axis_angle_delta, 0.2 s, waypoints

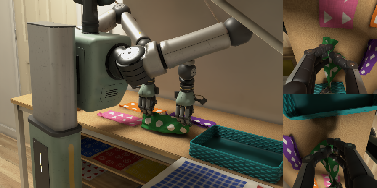R 406 -208 868, 10 2 -99, -98 -16 -11, 0, tips 0 -5 143, 23 0 144, 0 12 148, -23 1 144. L 370 -13 867, 10 2 -99, 98 15 10, 0, tips 0 7 143, 23 -1 144, 0 -10 147, -23 -3 144. Base. Camera -649 -1022 1373, 66 69 -28, 73 -69 3

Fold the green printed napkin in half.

right position: -0.2 0.0 -0.3; rotation: -0.43 0.90 -0.07 0.2; thumb: 0.0 0.8 -0.4; index: 0.0 0.0 0.0; middle: 0.0 -1.0 -0.4; ring: 0.0 0.0 0.0
left position: -0.2 0.0 -0.2; thumb: 0.0 -0.8 -0.3; index: 0.0 0.0 0.0; middle: 0.0 1.0 -0.3; ring: 0.0 0.1 -0.1
base: 0.0 0.0 0.0
